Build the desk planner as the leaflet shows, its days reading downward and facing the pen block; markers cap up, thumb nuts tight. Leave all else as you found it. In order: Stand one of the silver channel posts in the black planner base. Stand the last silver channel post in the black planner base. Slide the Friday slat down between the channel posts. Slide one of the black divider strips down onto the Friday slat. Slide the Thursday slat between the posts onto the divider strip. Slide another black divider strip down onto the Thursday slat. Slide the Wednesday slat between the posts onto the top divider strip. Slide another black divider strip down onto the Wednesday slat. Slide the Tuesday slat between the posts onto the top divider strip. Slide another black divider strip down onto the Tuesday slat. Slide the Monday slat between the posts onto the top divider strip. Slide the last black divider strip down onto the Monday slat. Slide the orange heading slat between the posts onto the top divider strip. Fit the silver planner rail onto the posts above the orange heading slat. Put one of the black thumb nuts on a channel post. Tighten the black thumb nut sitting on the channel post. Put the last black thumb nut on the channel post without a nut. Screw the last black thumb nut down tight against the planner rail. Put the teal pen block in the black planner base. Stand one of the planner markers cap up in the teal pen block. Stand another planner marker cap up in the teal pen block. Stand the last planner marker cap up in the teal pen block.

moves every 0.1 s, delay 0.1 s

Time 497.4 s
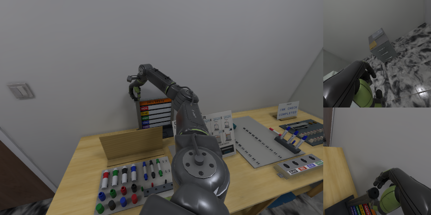C531 R457588426502600500418502558035t515522624i523571625m507572625r490540566l479539560e525558359 L329581148502600502590497543019t517477606i517429608m506456574r490460566l479461560e417551124 E434531

R500499498500485500500
hold
hold
R502498499501500500500
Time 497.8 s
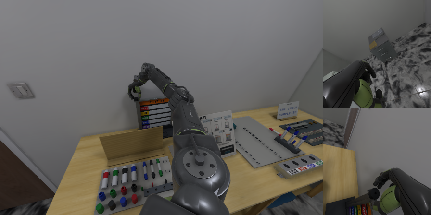C531 R457588425502600500409502541035t515522624i523571625m507572625r490540566l479539560e521558359 L329581148503600502590497543019t517477606i517429608m506456574r490460566l479461560e418551124 E434531

hold
hold
Rt500505500i500496500m500495500
hold
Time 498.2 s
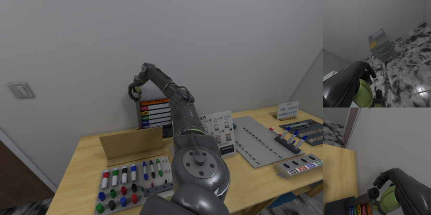C531 R457588426502600501409501541034t515522624i523571625m507571625r490540566l479539560e521558359 L329581148502600502590497543019t517477606i517429608m506456574r490460566l479461560e418551124 E434531

Rm500495500
Rt500504500i500496500m500496500
Rt500499500
Rt500504499i500499500
Rt502517495i499495498m499494497r500501498l500501498
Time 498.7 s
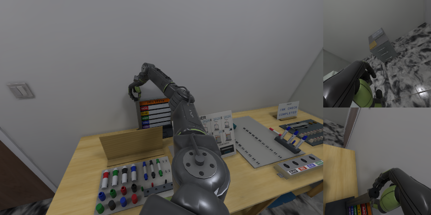C531 R457588426502600501409501541026t515525625i523566625m507565625r490540566l479539560e521558359 L329581148503600502590497543019t517477606i517429608m506456574r490460566l479461560e418551124 E434531

Rt503529491i499490497m499489495r500500497l500500497
R500499499500503500500t503530489i498487496m499487494r500500497
R501498499500509500500t503529489i498485496m500486494r500500497l501500497
R501498499500519500500t504529489i498485495m500485494r500500497
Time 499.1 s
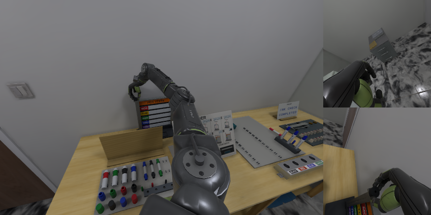C531 R457588426502600501410501544021t514529624i523566625m506565625r490540563l479539557e521558359 L329581148503600502590497543019t517477606i517429608m506456574r490460566l479461560e418551124 E434531

R501499499500531500500r500500497l501501498
R501499499500540500500t504527490m499486494r500500497l500500498
R501499499501543501500t504525491i498488496m499488495l500500498
R499499499501545501500t504523492i498489497r500501497l500500498
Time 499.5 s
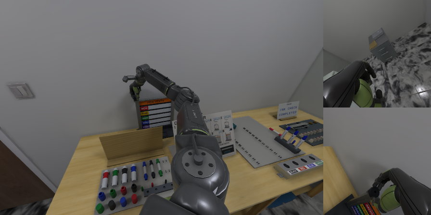C531 R457588426502600500442501581021t514529624i524565625m506564625r490540559l479540554e526559359 L329581148502600502590497543019t517477606i517429608m506456574r490460566l479461560e417551124 E434531

R499499499500545501500t504522493m499489496l500501498e479497502 Le500500501
R500499500500545500500t504521493i498490497
R501499500500545500500m500490496r499501499l500501499
R500499499500544500500t503520494l500501499
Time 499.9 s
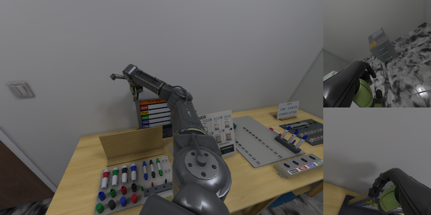C531 R457587426502600501505499600021t515529624i524566625m505564625r490541557l479541552e519557359 L329580148503600502590497543019t517477606i517429608m506456574r490460566l479461560e418550124 E434531

R500499499500543500500t503519494r500502499
R501500499500537500500
R501500499500526500500
R502499498500515500500t503521493
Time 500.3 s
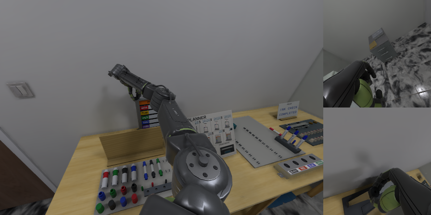C531 R457587426501600501559498581022t515528624i523566625m506564625r490543556l478541551e501556357 L329580148503600502590497543019t517477606i517429608m506456574r490460566l479461560e418550124 E434531

R502499499500507500500
Rt503522493i498488497m500490496
hold
hold
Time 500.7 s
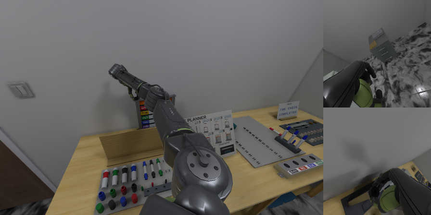C531 R457587426502600501566498575022t515528624i523566625m506564625r490543556l478541551e496555356 L330580148502600502590497543019t517477606i517429608m506456574r490460566l479461560e418550124 E434531

Rt502513497i499493498m500494498
Rt500501500i500499500m500499500
Rt500498500i500502500m500502500
Rt500497500i500504500m500504500
Rt500496500i500506500m500506500r500499502l500499501
Rm500506500r500499504l500499503
Ri500501500m500503500l500499503
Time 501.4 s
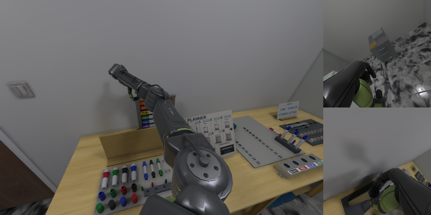C531 R457587426502600501566498575030t515524624i523570625m506569625r490542556l478541551e496555356 L329580148503600502590497543019t517477606i517429608m506456574r490460566l479461560e418550124 E434531

Rr500499506l501499506
R501499499500497500500i500499500l500500504
R501499499500491500500r500499505l500500503
R502499499500481500500r499500502l500500502
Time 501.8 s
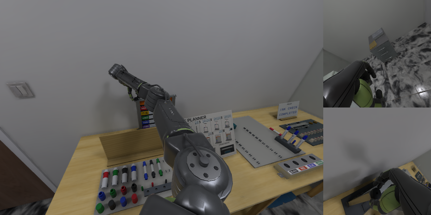C531 R457587426502600501565498576034t514522624i523571626m507572625r490541563l478540557e496555356 L329580148503600502590497543019t517477606i517429608m506456574r490460566l479461560e418550124 E434531

R502499499499469500500r500500502l501499502e536502507
R502499499499461500500r500500501
R502498499500457500500
R501499499500456500500
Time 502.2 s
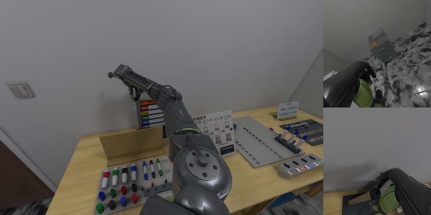C531 R457588426502600500528499596034t514522624i524571626m507572625r490540566l479539559e511557359 L330580148502600502590497543019t517477606i517429608m506456574r490460566l479461560e418550124 E434531

R500499499499456501500
R500499500499456501500
R501498500500455501500
R501498500500456500500
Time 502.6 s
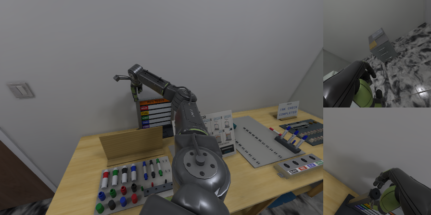C531 R457588426502600500463501593034t514522624i524571626m507572625r490540566l479539559e525558359 L329580148503600502590497543019t517477606i517429608m506456574r490460566l479461560e418550124 E434531

R501498500500458500500
R501499499500464501500
R501499499500474501500
R501499499500484500500
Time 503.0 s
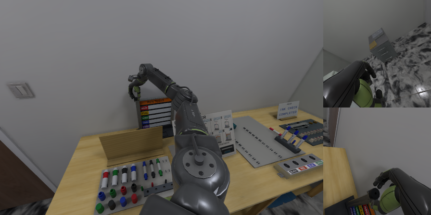C531 R457588426501600500416501554034t514522624i524571626m506572625r490540566l479539559e524558359 L329580148502600502590497543019t517477606i517429608m506456574r490460566l479461560e418550124 E434531

hold
hold
hold
hold
